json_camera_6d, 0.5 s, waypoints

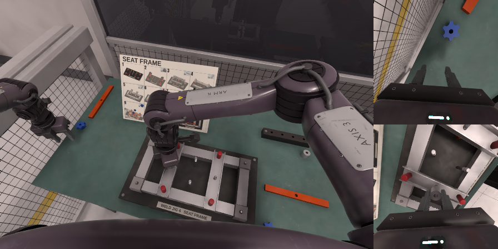R -59 132 651, 0 56 83, 26 80 -54, 26. L -515 59 767, 0 55 83, 98 -15 10, 47. Base. Head 3 56. Camera 715, 0 -56 -83
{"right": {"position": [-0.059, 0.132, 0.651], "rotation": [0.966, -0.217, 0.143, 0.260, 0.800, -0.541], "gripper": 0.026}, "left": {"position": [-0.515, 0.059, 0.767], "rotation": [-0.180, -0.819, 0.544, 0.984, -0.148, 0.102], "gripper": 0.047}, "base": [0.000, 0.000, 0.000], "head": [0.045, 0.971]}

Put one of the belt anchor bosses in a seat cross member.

{"right": {"position": [-0.060, 0.134, 0.654], "rotation": [0.964, -0.219, 0.150, 0.266, 0.795, -0.545], "gripper": 0.000}, "left": {"position": [-0.515, 0.059, 0.767], "rotation": [-0.168, -0.819, 0.549, 0.986, -0.140, 0.092], "gripper": 0.047}, "base": [0.000, 0.000, 0.001], "head": [0.044, 0.971]}
